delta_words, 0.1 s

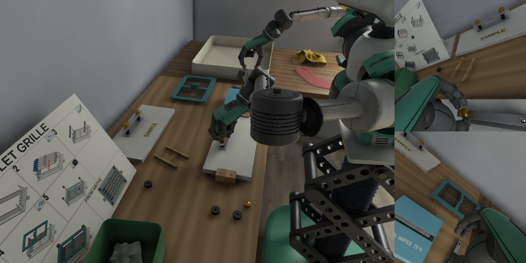R 232 483 1185, 0 100 1, -97 0 25, 34, tips 14 23 124, 24 71 126, 7 72 126, -10 40 66, -21 39 60. L 88 559 777, 0 100 1, 96 0 29, 21, tips 15 -29 124, 24 -63 126, 6 -65 125, -10 -41 66, -22 -39 60. Camera 638, 0 57 82, 100 0 0

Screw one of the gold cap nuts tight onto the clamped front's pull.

R down 1 tipaway 0 open 1t500500500i500500500m500500500r500500500l500500500 L right 2 down 1 tipnear 1 ccw 21 close 6t500499500i500506500m500504501r500500500l500500499
